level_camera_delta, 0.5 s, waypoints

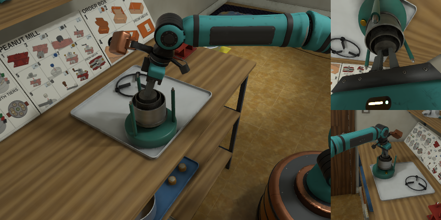R -79 557 726, -35 94 1, -4 0 -100, 17. Camera 751, -2 67 75, 100 4 0

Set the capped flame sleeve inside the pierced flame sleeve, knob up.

R500501500500500499519
